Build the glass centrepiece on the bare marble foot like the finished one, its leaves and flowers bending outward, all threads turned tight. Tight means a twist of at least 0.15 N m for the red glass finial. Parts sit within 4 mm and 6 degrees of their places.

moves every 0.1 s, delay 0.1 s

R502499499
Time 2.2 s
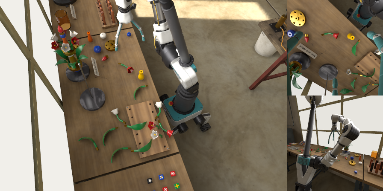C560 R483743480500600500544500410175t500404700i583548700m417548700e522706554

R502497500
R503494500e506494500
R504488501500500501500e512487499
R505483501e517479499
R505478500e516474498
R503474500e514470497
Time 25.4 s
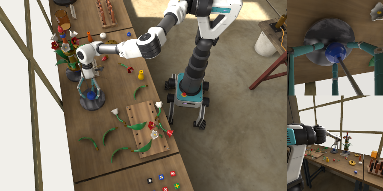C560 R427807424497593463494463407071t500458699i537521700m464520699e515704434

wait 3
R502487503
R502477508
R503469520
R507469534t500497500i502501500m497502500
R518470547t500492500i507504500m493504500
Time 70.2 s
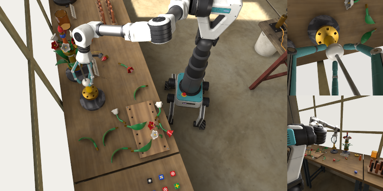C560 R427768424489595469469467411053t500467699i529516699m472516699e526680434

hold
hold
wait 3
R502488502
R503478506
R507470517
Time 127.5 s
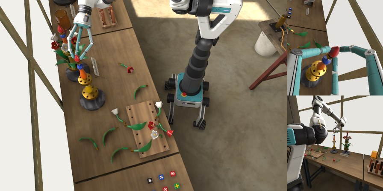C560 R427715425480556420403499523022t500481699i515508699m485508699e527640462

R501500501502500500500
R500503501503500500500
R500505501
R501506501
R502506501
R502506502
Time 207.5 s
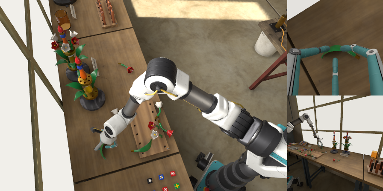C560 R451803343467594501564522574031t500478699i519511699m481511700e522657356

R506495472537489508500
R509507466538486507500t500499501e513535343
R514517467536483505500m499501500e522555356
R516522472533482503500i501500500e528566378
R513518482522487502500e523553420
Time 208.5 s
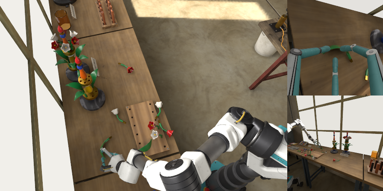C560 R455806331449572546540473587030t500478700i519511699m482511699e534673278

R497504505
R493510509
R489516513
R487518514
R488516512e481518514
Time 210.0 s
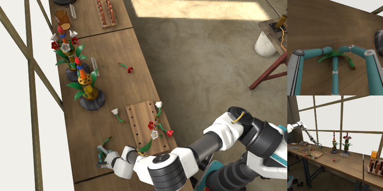C560 R448815337449572547540472587020t500484699i515508699m486509699e526681283

Rt500505500i496498500m504497500
Rt500505500i496498500m500499500
Rt500500499i496498500m499500500
Rt500499499i496498500
Rt500498500i496497500
Rt500507498i494497497m507495497
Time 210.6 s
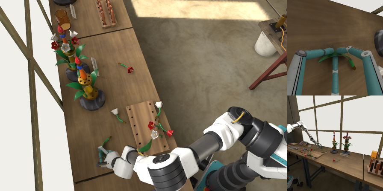C560 R448815337449572547540472587011t500489699i508505700m487508700e526681283

Rt500511497i490494495m512492495
hold
Rt500509497i489495495m515492494
Rt500510497i487495495m517490494
Rt500511496i486495494m518489492
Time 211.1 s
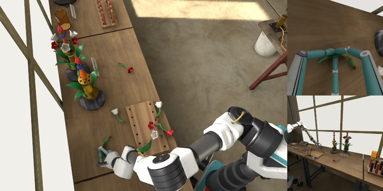C560 R448815337449572546540472587005t500493698i506502698m489507699e526681283

Ri486495494m519488492
Rt500511496i485495494
hold
R501497501t500512495i484495493m520487491
R501488501m521487491
R501476502500501502500i483495493m521486490e504485504
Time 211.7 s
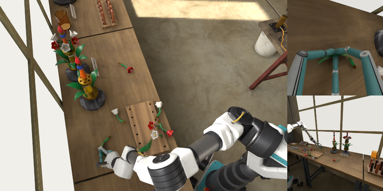C560 R448814337449572546540472587004t500494698i505502698m489507699e526680283

R499462507500502509500m522486490e504476510
R496454515499503517500e501472519
R490448528497504524500t500512495i482494492m523485489e493472534
R484446540496503529500t500514494i480492491m526484487e486474547
R482447551494502532500i480493491e479480560
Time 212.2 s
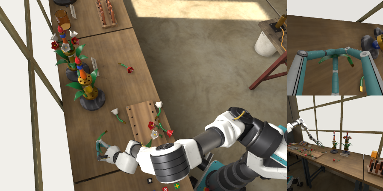C560 R445797343437562547548483586003t500495697i505502698m489507699e527670289

R484450558492500534500t500514495m526485488e476488568
R487453564489498533500m525485489e475495578
R490456567487495532500e477501585
R494459572483491530500
R497464575480487528500m526484488
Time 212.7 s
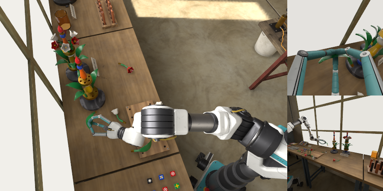C560 R436775369414533539547519586003t500495697i504503698m489508699e518663318

R501471577474483523500
R505479575470480517500
R510489569467478510500t500513495i480494492
R513497561466478503500
R513505548467479497500
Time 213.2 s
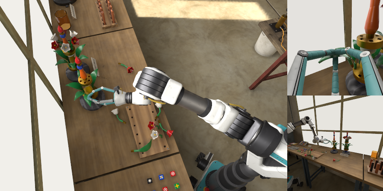C560 R436764398401516505514563577003t500495697i504503698m488508699e516668356

R510508536471483494500m526485487
R507507521481489495500
hold
R502499502
hold
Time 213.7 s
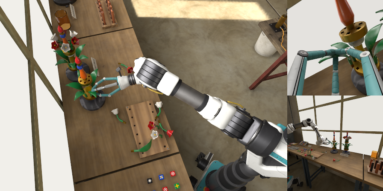C560 R439768409404519480505583555003t500495697i504503698m489508699e517677372

hold
Rt499512495i479495492m527485487
hold
R501498498
hold
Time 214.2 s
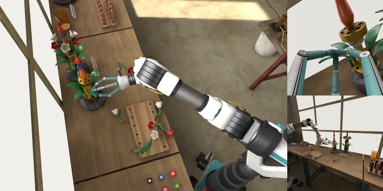C560 R439767409404519481505583555003t500495697i504503698m489508699e517677373

hold
R501499499
hold
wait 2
R500498503502498496500
R498498506504497493500t499511496i479496492m527485486
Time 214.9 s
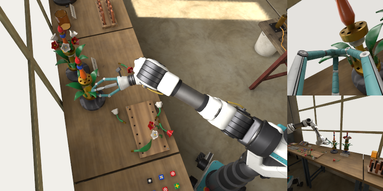C560 R439768408404519481506583555003t500496697i504503698m489508699e517677372

R496499507505497491500
R497501506505497492500
R499501504
hold
R501498501501500499500
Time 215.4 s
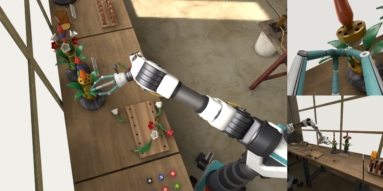C560 R437769410407530478512579560003t500495697i504503698m489508699e516676369

hold
hold
R502501499500501501500
R502503499500501502500
R502505499t499510496i479497492m528485486
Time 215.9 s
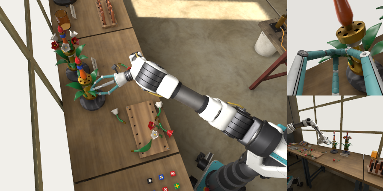C560 R437769411407531479512578561003t500495697i504503698m489508699e516676369

R502504499
hold
hold
R502499500
hold
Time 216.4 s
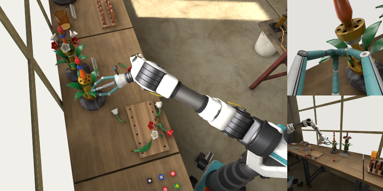C560 R437771410407530479511579561003t500495697i504503698m489508699e516678370

hold
hold
hold
hold
Rt499510497m529484485
R502498500
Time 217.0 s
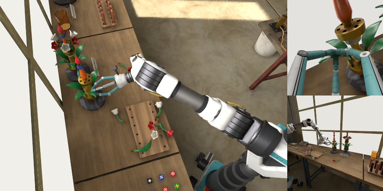C560 R437771411407530479511579561003t500495697i504503698m489508699e516678370

hold
hold
R502501500
R502504500
R502506500
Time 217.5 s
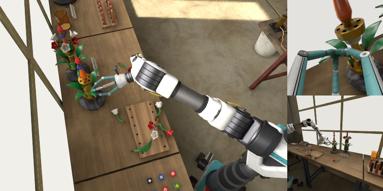C560 R437771411407530479511579561003t500495698i504503698m489508699e516678370

R501506499500501500500
R497503495500508500500t499510496i480497492
R494501491500516500500t499509496e502487491
R490498487500523500500t499509496
R489498485500527500500t499510496
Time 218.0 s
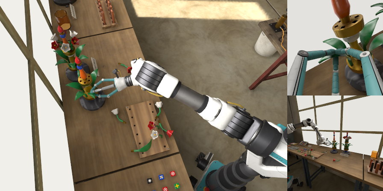C560 R436774410405529489518579559003t500495698i504503698m489508699e516677369

R486498486500529500500t499510496
R485499486500530500500t499509496
R484499488500530500500t499509496
R484498490500529500500t499509497
R484498493500529500500t499509497
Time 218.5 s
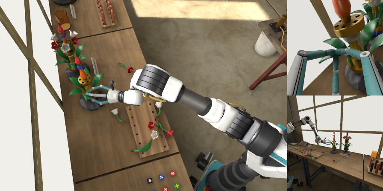C560 R429774407409529530541579547003t500495697i504503698m489508699e517668359

R483498495500529500500t499509497e490507466
R485499496500527500500t499509497e489512466
R488499498500523500500t499510497
R493499499500515500500t499510497i480498493
Rt499507498i486497495m522488490
